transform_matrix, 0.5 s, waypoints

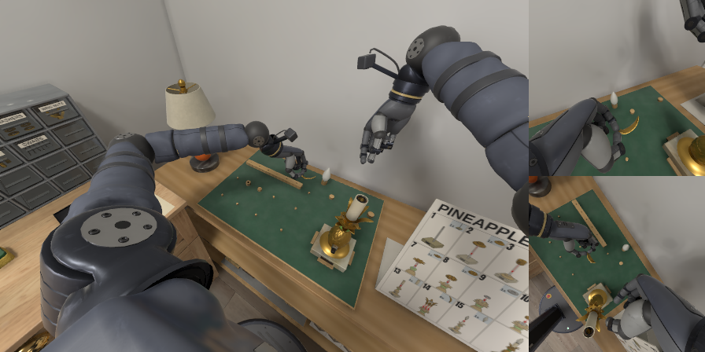R 544 77 321, -66 -21 -72, 64 34 -69, 16, tips 15 25 125, 15 68 125, 7 43 74, -10 40 66, -21 39 59. L 538 234 160, -7 -53 -85, -100 2 7, 0, tips 18 -37 106, 19 -53 107, 7 -44 68, -10 -41 61, -21 -40 55. Base. Camera 113 51 612, 55 44 -71, 63 -78 0
right matrix: -0.388 0.638 -0.665 0.544 0.917 0.343 -0.205 0.077 0.097 -0.689 -0.718 0.321; gripper: 0.016; thumb: 0.015 0.025 0.125; index: 0.015 0.068 0.125; middle: 0.007 0.043 0.074; ring: -0.010 0.040 0.066; little: -0.021 0.039 0.059
left matrix: 0.021 -0.997 -0.071 0.538 -0.848 0.020 -0.529 0.234 0.529 0.071 -0.846 0.160; gripper: 0.000; thumb: 0.018 -0.037 0.106; index: 0.019 -0.053 0.107; middle: 0.007 -0.044 0.068; ring: -0.010 -0.041 0.061; little: -0.021 -0.040 0.055
base: 0.000 0.000 0.000

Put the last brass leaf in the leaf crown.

left matrix: -0.052 -0.903 -0.427 0.554 -0.532 0.387 -0.753 0.193 0.845 0.188 -0.500 0.201; thumb: 0.018 -0.038 0.105; index: 0.019 -0.052 0.106
